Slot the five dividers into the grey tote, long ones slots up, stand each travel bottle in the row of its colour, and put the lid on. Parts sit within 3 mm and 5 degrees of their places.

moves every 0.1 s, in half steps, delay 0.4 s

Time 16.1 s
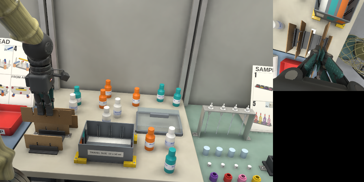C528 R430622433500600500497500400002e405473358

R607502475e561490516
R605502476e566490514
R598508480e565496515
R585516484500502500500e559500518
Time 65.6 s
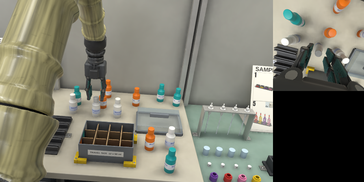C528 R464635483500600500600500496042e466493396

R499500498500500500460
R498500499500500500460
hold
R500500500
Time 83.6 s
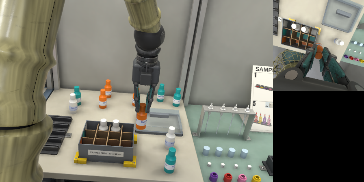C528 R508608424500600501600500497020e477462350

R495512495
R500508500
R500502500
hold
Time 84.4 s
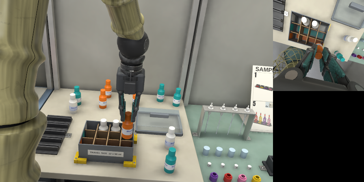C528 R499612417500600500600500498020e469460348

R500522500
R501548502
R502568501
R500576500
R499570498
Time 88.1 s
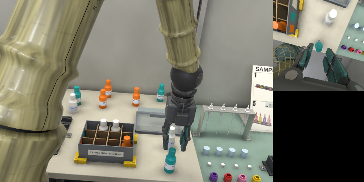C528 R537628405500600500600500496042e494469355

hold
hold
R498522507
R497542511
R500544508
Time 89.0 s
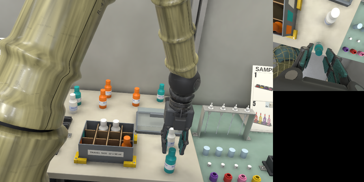C528 R536634406500600500600500496042e496472359

R499500498500502500460
R499500498500502500460
R499498498502500499463
hold
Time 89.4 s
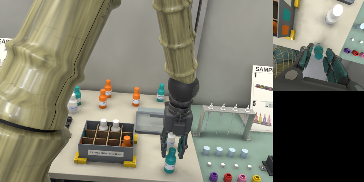C528 R536637407500600500600500496042e498474361

R500500500
hold
hold
hold
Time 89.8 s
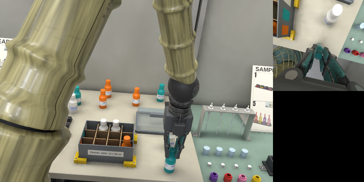C528 R536637406500600501600500495020e498474361

hold
hold
R498470499
R498440499
R498412499e449460459
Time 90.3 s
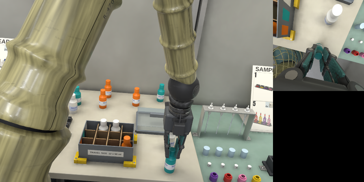C528 R536637406500600501600500496020e498474361

R496400499e420458469
R483400507e390464488
R465414516e377476506
R435448529e392488514
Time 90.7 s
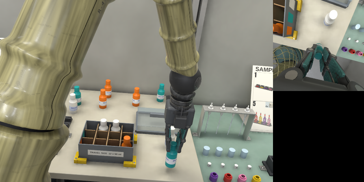C528 R537631407500600501600500496020e495471357

R412480540498498501500e417498515
R404496544e431502514
R404500544e437502512
R402500543e440502509
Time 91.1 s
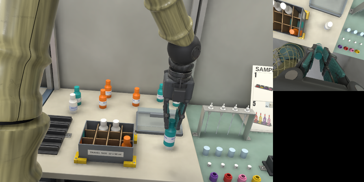C528 R533610408500600501600500496020e473463353

R402500543501498502500e440504509
R412500540e446506507
R423504537e456508506
R441510527e471508508
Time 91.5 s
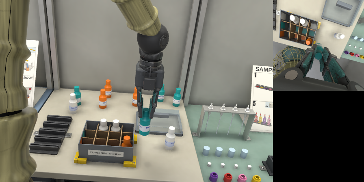C528 R510608418501600500600499496020e455463356

R461512517e484506511
R481514507e496504509
R494514502
hold
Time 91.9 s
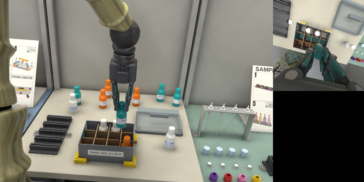C528 R492609427500600500600500497020e442464359

hold
hold
hold
R500500500
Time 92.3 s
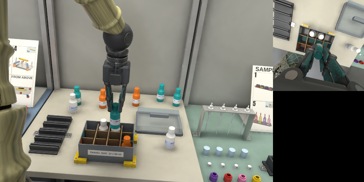C528 R488612428500600500600500497020e440466361

hold
hold
hold
R499524498
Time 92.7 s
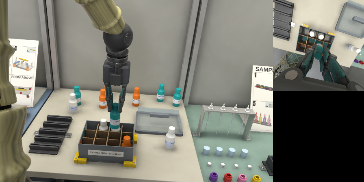C528 R488612428500600500600500497020e440466361

R500550500501500502500
R502568501
R502576499
R499570498
R498560499
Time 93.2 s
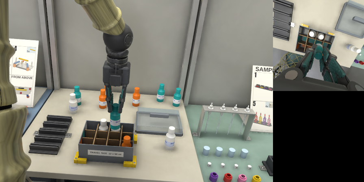C528 R488614428500600500600500497020e441467363

R498544499e513522532
R499530498e507516523
R498512499e505506511
R498502499e502502501
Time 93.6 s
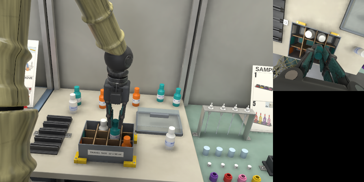C528 R489630428499600500600501497020e450472373

Re502502499
R500502500
R500502500500500500510
hold
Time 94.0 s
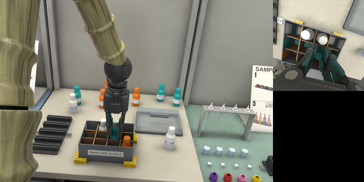C528 R488637428499600500600501497020e452475378

hold
hold
hold
hold
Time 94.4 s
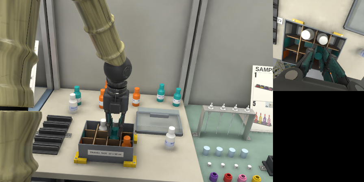C528 R488637428499600500600501497022e452476378

hold
R500474500
R504448499
R523438500
R551446504500500500512
R578472511
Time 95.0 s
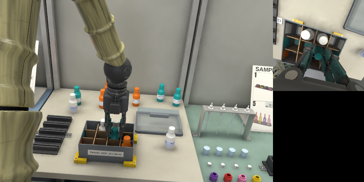C528 R488637428499600500600501497030e452476378

R593498511
R596506510499502498500e555518526
R598506509e553520524
R596504510e558522521
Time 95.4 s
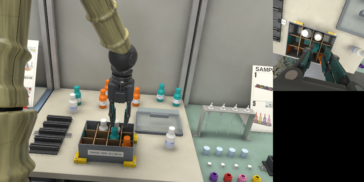C528 R494625429499600501600501497035e452471371

R595504510
R586504509
R573504508
R554502505
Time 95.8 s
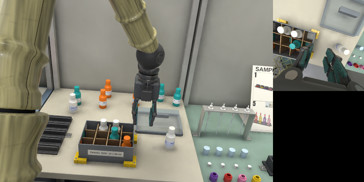C528 R515625431499600500600501497042e465474374

R538502504
R520504503
R506508500
R500506500
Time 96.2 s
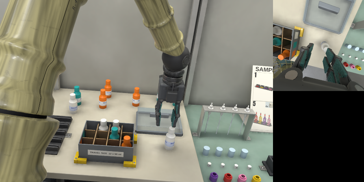C528 R534626433499600500600501497042e478478377

hold
R498498499
hold
hold
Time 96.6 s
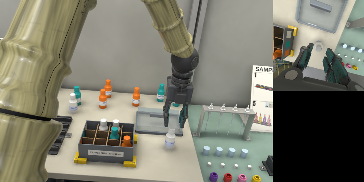C528 R540628434499600500600501497042e482480378

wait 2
R497520505499502498500
R496542509
R496544509
R499532502
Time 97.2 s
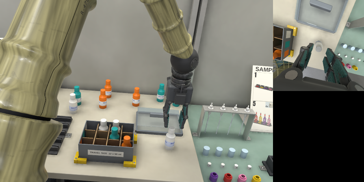C528 R540628434500600500600501496042e482480378

R499514496
hold
R498498501
R500500500500500500460
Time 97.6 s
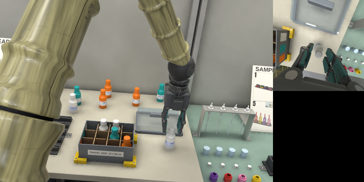C528 R540636436500600500600500496042e483484382

R500500500500500500460
R499500498500500500460
hold
hold
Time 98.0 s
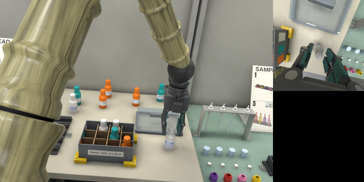C528 R539637435500600500600500496042e484485383

R498498501
R498498501500500500466
hold
hold
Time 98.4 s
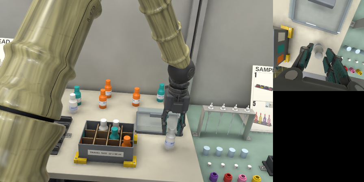C528 R540637435500600500600500496041e485485383

hold
R499472498
R499440498e469474480
R498414499e456464471
R493402498e456458463
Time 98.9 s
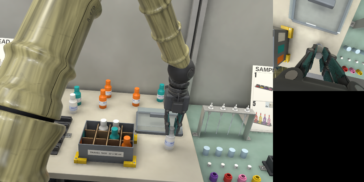C528 R540637435500600500600500496019e484485383

R483402499e451458460
R466414504e446464464
R433448507
R407480510498498501500
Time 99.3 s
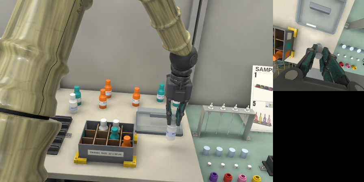C528 R539623435500600501600500496019e479480379

R397496511
R399498510
R407500508
R419502507500498500500e445498495
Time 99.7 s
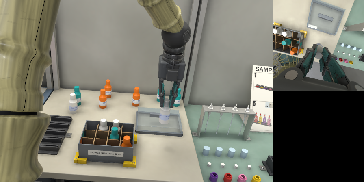C528 R529609436500600500600500496019e467472371

R439508505e459502501
R458514506e478504504
R480514504501500502500e495504505
R494512500
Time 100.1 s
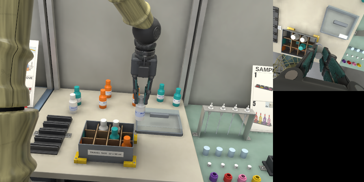C528 R507609438501600499600499497019e452470369

R498506499
hold
R500498500
hold
